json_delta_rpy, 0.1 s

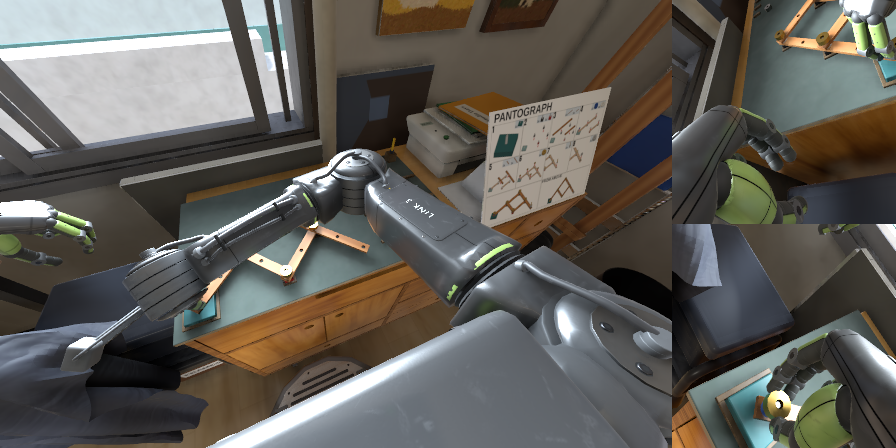R 347 183 56, -1 0 -100, 85 53 -1, 16, tips 8 29 123, 25 59 125, 7 61 126, -10 40 60, -21 40 54. L 486 364 134, 0 0 -100, -34 94 0, 33, tips 15 -23 124, 23 -71 126, 6 -70 125, -10 -40 66, -21 -39 59. Base. Head -21 51. Camera 93 -24 500, 58 -23 -78, -36 -93 0

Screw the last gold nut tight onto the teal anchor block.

{"right": {"position": {"x": -0.2, "y": -0.1, "z": 0.4}, "rotation": {"roll": 0.0, "pitch": 0.0, "yaw": -4.0}, "grip": 0.00, "ring": {"ring_x": 0.0, "ring_y": 0.5, "ring_z": -1.2}, "little": {"little_x": -0.1, "little_y": 0.4, "little_z": -1.0}}, "left": {"position": {"x": -0.2, "y": 0.5, "z": -0.1}}}
